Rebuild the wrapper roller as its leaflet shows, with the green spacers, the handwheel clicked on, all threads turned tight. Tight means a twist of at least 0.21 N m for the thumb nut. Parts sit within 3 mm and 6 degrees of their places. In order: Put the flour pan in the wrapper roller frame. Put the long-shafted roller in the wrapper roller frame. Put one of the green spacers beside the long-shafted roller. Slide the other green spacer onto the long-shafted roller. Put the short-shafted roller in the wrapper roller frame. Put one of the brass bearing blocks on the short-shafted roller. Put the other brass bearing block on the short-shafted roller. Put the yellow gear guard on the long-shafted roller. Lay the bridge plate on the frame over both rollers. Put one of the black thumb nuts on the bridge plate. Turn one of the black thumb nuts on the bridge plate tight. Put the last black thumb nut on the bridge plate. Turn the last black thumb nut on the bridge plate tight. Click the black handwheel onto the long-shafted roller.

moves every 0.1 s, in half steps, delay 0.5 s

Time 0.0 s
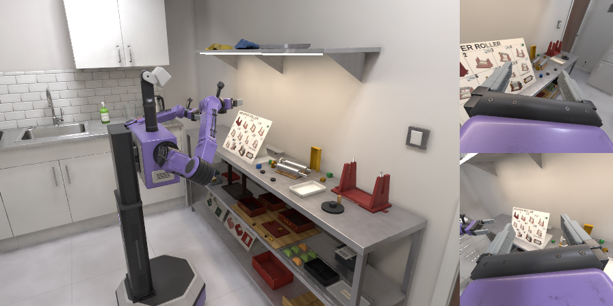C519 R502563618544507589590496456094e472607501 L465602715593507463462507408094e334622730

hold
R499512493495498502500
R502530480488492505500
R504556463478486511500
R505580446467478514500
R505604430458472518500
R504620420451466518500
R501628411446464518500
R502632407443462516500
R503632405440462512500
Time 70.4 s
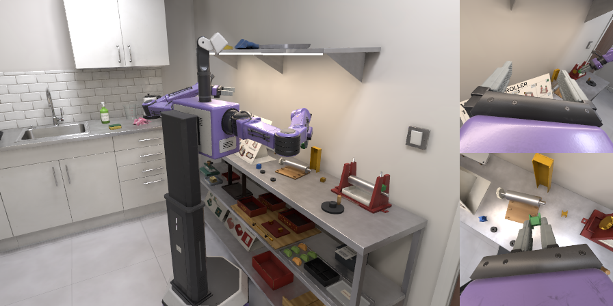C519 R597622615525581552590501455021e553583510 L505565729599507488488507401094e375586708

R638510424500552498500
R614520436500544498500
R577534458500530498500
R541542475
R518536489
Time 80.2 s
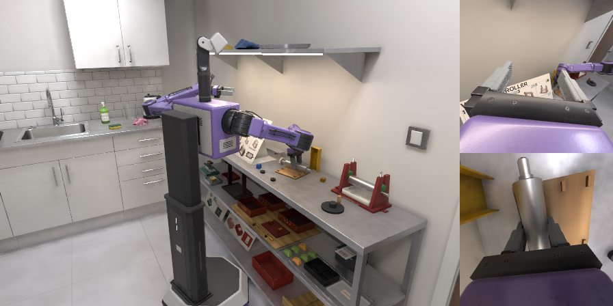C519 R597670656511598487425500434044e583603581 L505566729599507489488507401094e375586708

hold
hold
R498494500
hold
R499490496
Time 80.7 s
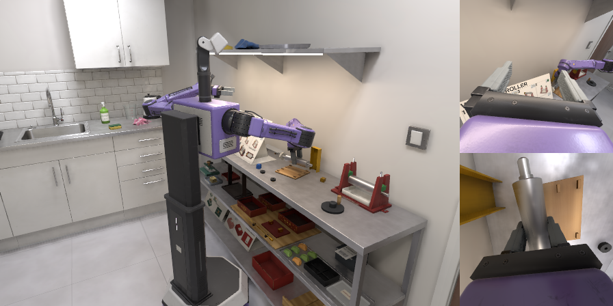C519 R597661656512598487425500433044e585599580 L505565729599507489488507401094e375586708

R507474487500502500500
R517454473
R531426453500504500500
R541402434500506500500
R549384422
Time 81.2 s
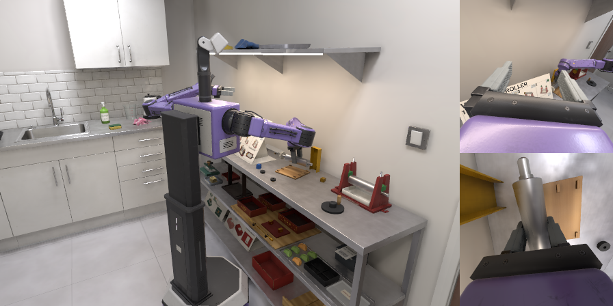C519 R597660656511598487425500434044e585598580 L505566729599507489488507401094e375586708

R555374415500506500500
R558374409500508500500
R563378404500508500500
R569394393500508500500
R575412382500508500500
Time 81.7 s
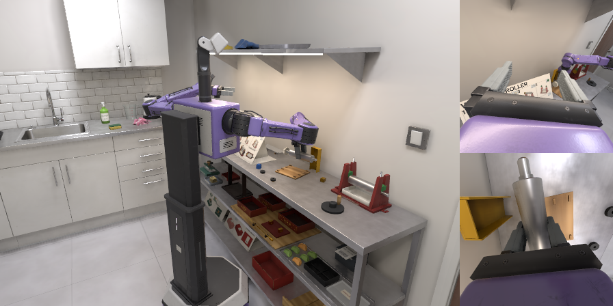C519 R602649649511598486424500435044e586593574 L505566729599507488488506401094e375586708

R581440371500510500500
R586462366500510500500
R589478362500510500500
R591488361500510500500
R592492359500510500500e475506440
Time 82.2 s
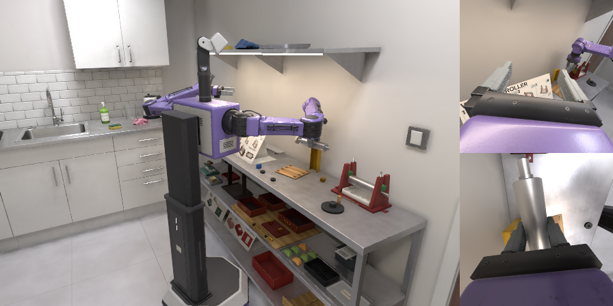C519 R614627630511598486421500439044e586581559 L505566729599507488488506401094e375586708

R592494359498510500500
R590496358498510500500
R590498360498510498500
R584506365500510498500
R576516380500510498500
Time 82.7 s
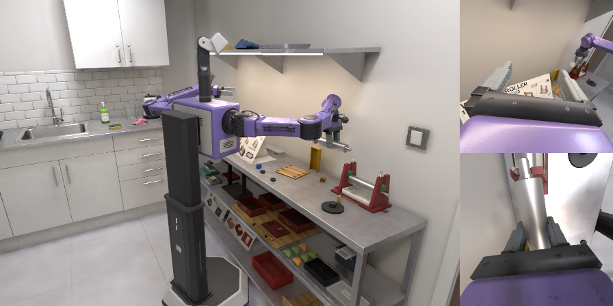C519 R632621604509599486417500444044e581578543 L505566729599507488488507401094e375586708

R559526405500510500500
R541530436498508500500
R521522463
hold
hold
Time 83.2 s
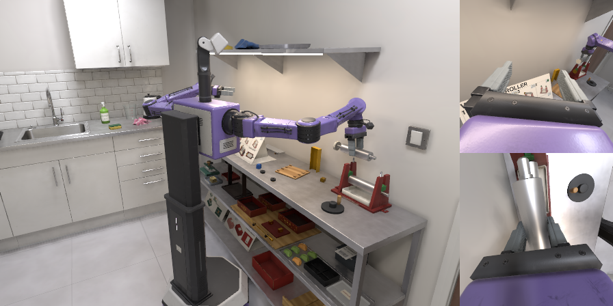C519 R649622576508599485414500449044e578579535 L505565729599507489488507401094e375586708

R498496500
hold
hold
hold
hold
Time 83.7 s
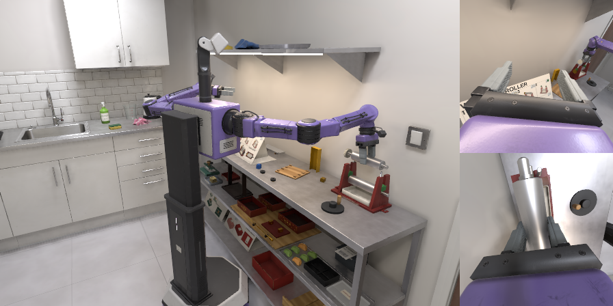C519 R656627566508599485412499453044e577580535 L505566729599507489488507401094e375586708

R496492501
hold
R496492501
R496494501
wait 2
R498496502
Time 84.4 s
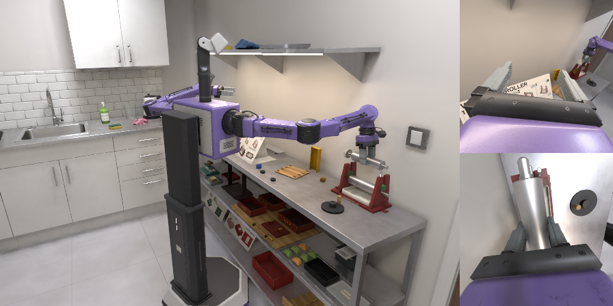C519 R656627566508598484412499453044e578580535 L505566729599507489488507401094e375586708

R498508502500502498500
R498522502
R498534500
R498538500
R498532500
R498526502
R498524502
R496528501
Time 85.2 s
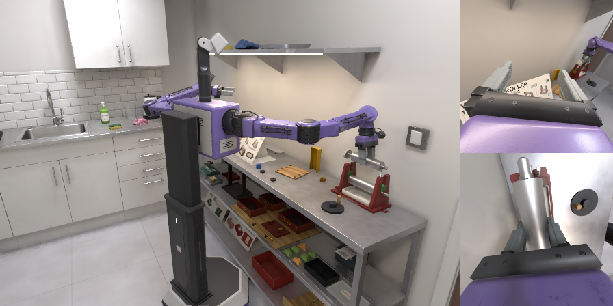C519 R656629566508598484411500454044e577580535 L505566729599507489488507401094e375586708

R498538500
R498546500
R498544500
R498534502
R498518502
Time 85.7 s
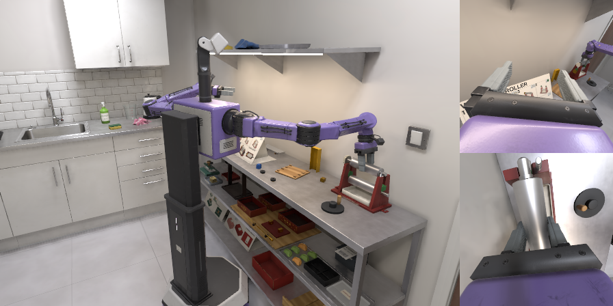C519 R656636566508598485411500454044e577581535 L505565729599507489488507401094e375586708

hold
hold
hold
hold
L505510515500500510500
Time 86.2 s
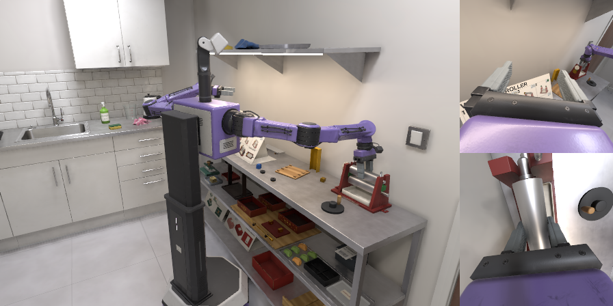C519 R656645566508598484411500454044e577583535 L505565729599507489488507401094e375586708

L512520531502500523500
L522534555502500541500
L531546573504498556500
L536556588503498568500
L539560597504498574500
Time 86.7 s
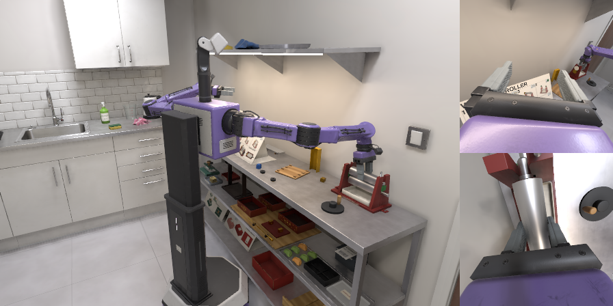C519 R656646566508598485411500454044e577583535 L505566729599507489488507401094e375586708

L535558594505498570500
L533552586506498566500e607438557
L528548581505498562500e602420540
L524546580507498562500e611406529
L520542579507496560500e613404517
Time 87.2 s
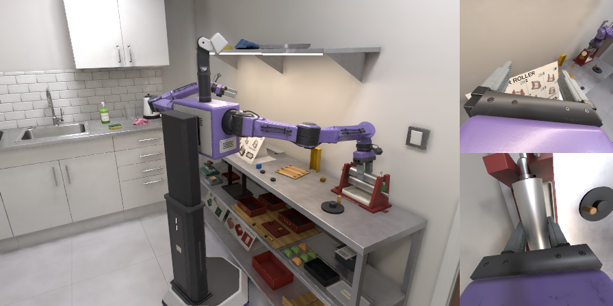C519 R656646566508598485411500454044e577583535 L510572739594533488486505401094e383580717

L517536570506496552500e606416508
L512526555507498540500e589432501
L505514536503498525500
hold
hold
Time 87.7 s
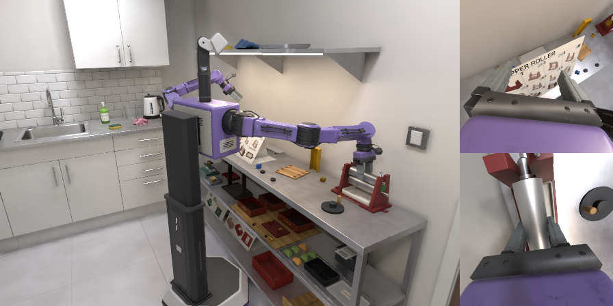C519 R656646566508598485411500454044e577583535 L517583756569571489484501401094e405567728

L498500502502500502500
hold
hold
R500500500500500500515
hold
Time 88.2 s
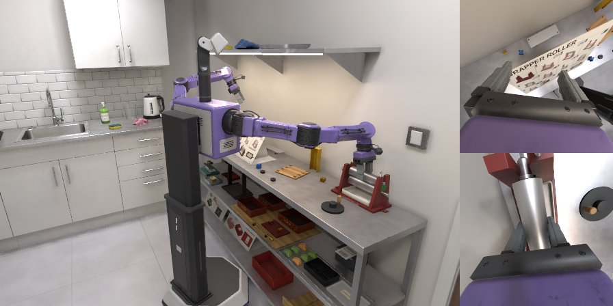C519 R656646566508598484411500454044e577583535 L520588766549587492485500401094e421555729

hold
hold
R500496500
R498474500
R498446500
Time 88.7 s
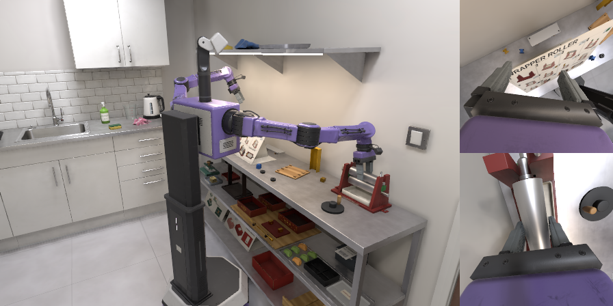C519 R656646566508598485411500454059e577583535 L520588766548588493485500401094e421554729

R498416500
R498396502500498500500
R490382512496494497500
R479384527491486492494
R466410542481468484500
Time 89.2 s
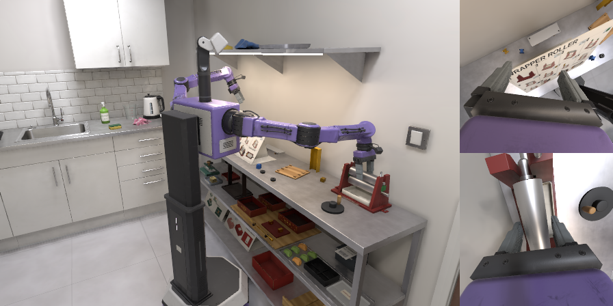C519 R656645566508598484411500454059e577583535 L520588766548588493485500401094e421554729

R455444555472450476496
R449472566467436469500
R446486571467430467500
R444492579471424470500
R441498585479420474500
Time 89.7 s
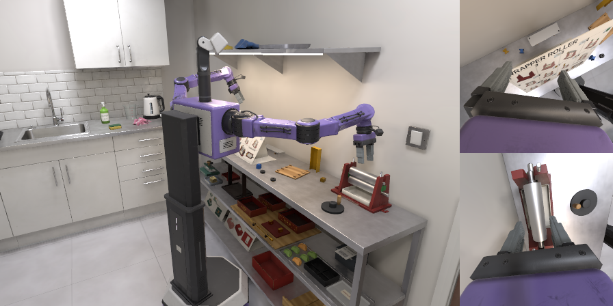C519 R654624568512598483414502450053e577579534 L520588766548588493485500401094e421554729

R439506588486418479500
R439518588493414484497
R442542583496414489500
R445566575497412493500
R451590568499412496500
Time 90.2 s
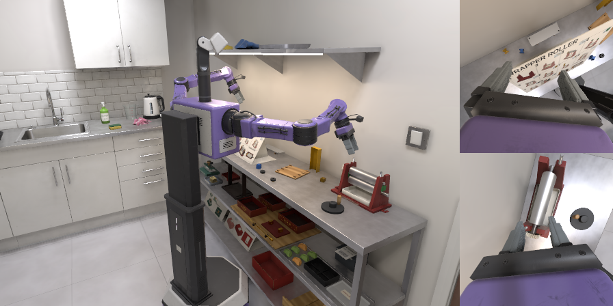C519 R644618582541588475445502417049e573579528 L520588766548588493485500401094e421554729

R456608563500410498500
R456620559502410500500e478504476
R457626555502412502500
R458626549502416502500
R461618544502422502500
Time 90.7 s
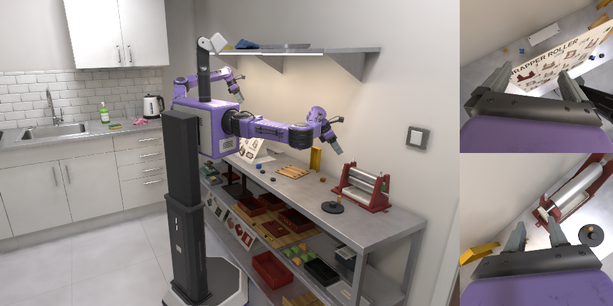C519 R633625598558582499500499400046e568581522 L520588766548588493485500401094e421554729

R469596535504436501500
R477572526504452501500
R487544514502470500500
hold
hold
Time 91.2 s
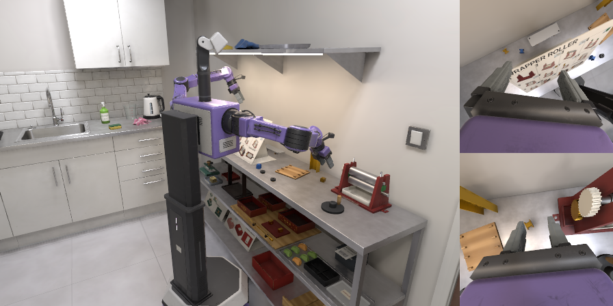C519 R625649610548582531556499417046e564582519 L520588766548588493486500401094e421554729

hold
hold
hold
hold
hold
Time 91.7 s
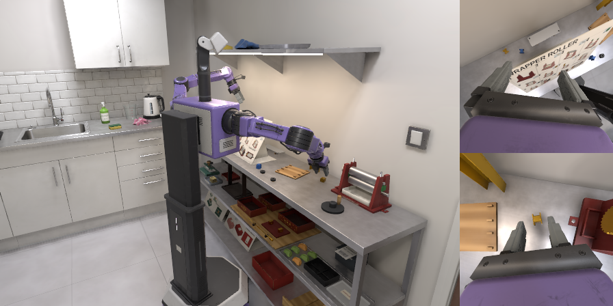C519 R621660614537582544576500436046e566583520 L520588766548588493485500401094e421554729

R502502498
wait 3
R502502500
R504512503
R505526505
R507536505
R507540507
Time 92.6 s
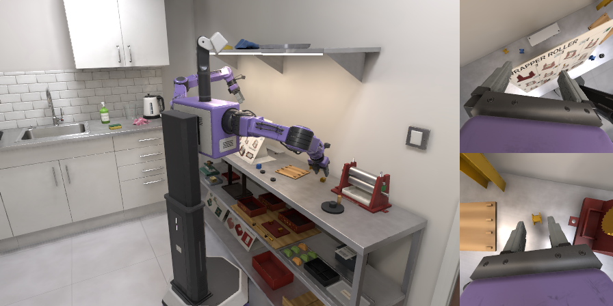C519 R621661614537582544577500436046e566583520 L520588766548588493485500401094e421554729

R507538507
R505534507
R503524505
hold
hold
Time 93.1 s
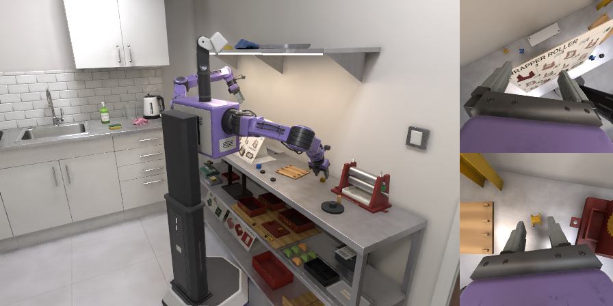C519 R622664614537582544577500436046e568583522 L520588766548588493485500401094e421554729

L500500500
hold
R500500500500500500460
R500500500500500500460
R500500500500500500460
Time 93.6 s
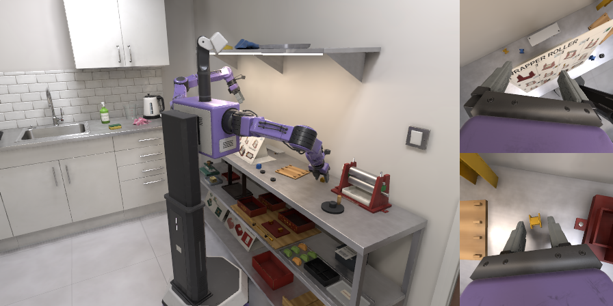C519 R623670615537582544577500436046e570584525 L520588766548588493485500401094e421554729

R500500500500500500479
R500496500
R500484500
R500468500
R500458500
R500456500
R500468500
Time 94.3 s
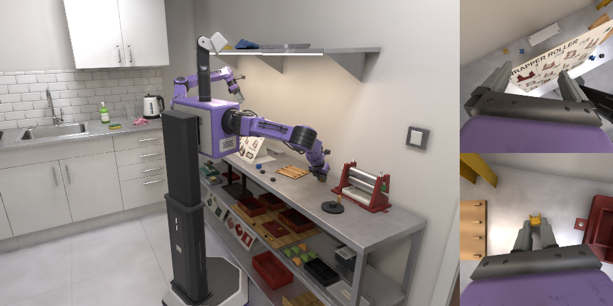C519 R623670615537582544577500436021e571584525 L520588766548588493485500401094e421554729

hold
hold
hold
hold
hold
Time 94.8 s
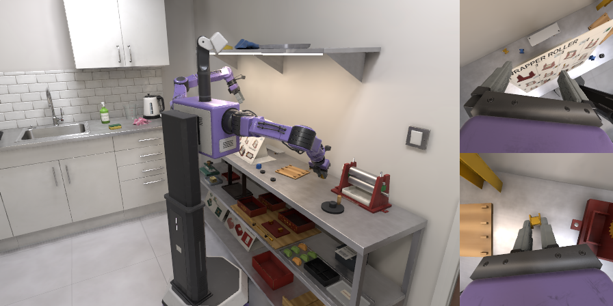C519 R623664615537582544577500436021e569583523 L520588766548588493485500401094e421554729

R504476491
R512452480500502500500
R521418463500506500500
R530390451500508500500
R533370441500510500500
R537356436500510500500
R539352432500510500500
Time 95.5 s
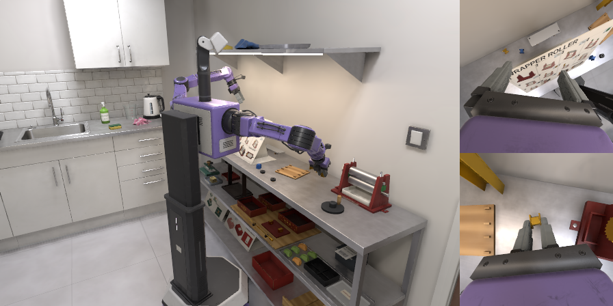C519 R623662615537582544577500436021e568583523 L520588766548588493485500401094e421554729

R545354425500512500500
R554370410500514500500
R563392394500518500500
R572428377500520500500e479494484
R581462363500522500500
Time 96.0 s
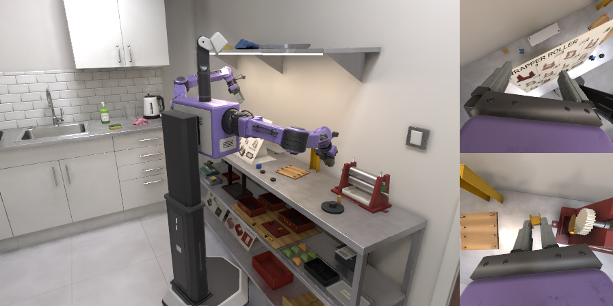C519 R629641606539582542573500432021e560582515 L520588766548588493485500401094e421554729

R587490354500524500500
R589504350500524500500
R589518350498526498500
R584528355498524498500
R575540372498522498500
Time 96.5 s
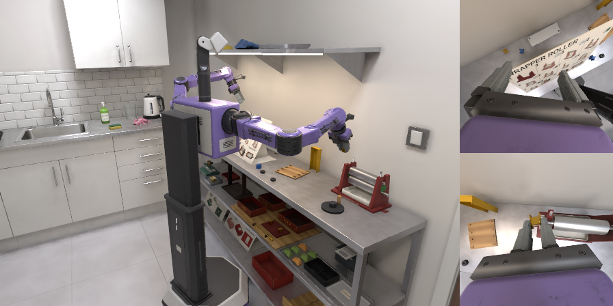C519 R640617588543582538566500425021e554583511 L520588766548588493485500401094e421554729

R560550395498518500500
R540554430
R521554463
R507540485
hold
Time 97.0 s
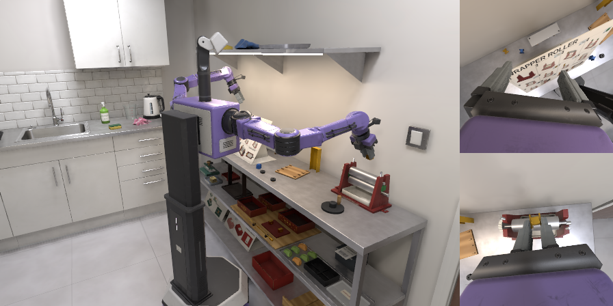C519 R657618559548582531553500415021e553583510 L520588766548588493485500401094e421554729

hold
R500502500
hold
hold
R500502502500502500500
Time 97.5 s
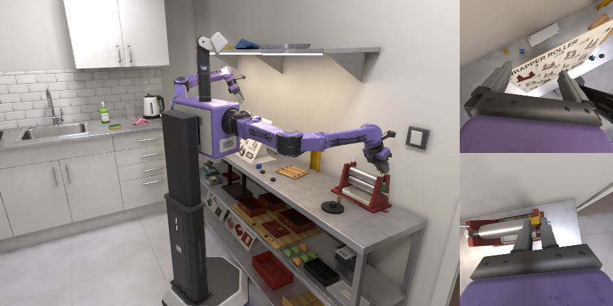C519 R665628545551582526547499412021e555583511 L520588766548588493485500401094e421554729

R500504502
R498508502
R498512500
R498514500
R500514500
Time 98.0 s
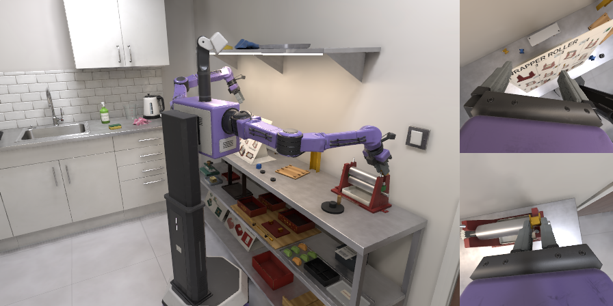C519 R665629545551582526547499412021e555583511 L520588766548588493485500401094e421554729

R500510500
hold
hold
hold
hold
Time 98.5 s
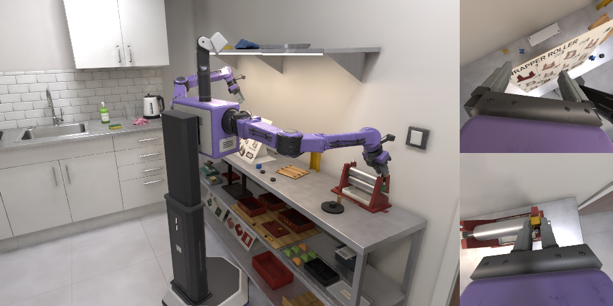C519 R665631545551582525546499411021e555584511 L520588766548588493485500401094e421554729

R500504498
R501512496
R503516496
R503518496
R503518496
R501518496
R501514496
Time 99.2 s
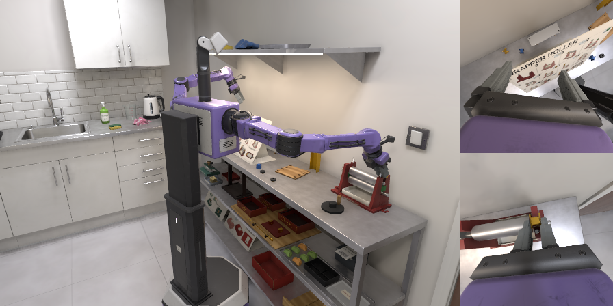C519 R665632545551582525546499411021e555584511 L520588766548588493485500401094e421554729

hold
hold
hold
hold
R501502496500500500516 L495502481499502494500
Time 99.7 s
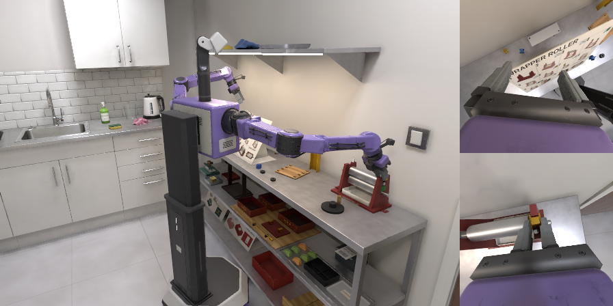C519 R665636545551582526546499411021e556584512 L519588766548588493486500401094e421554729

R501500496 L491504460498504489500e458504494
R501482496 L485508430495508481500e430516491
R498456502 L479510406495512475500
R484430509 L473514385492514468500
R464414520500502500500 L469516372492516466500
R432420536500504500500e453494471 L470516370490516466500
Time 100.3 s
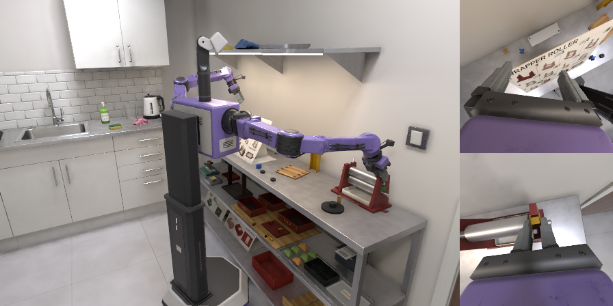C519 R665636545551582526546499411026e555584512 L520589766548587493485500401094e421554729

R403434553500506500500e436494463 L472512379492514468500
R382450563500506500500 L478510400493512472500
R371454569 L484506426494510478500
R368458573500504500500 L490504453
R366458574500504500500
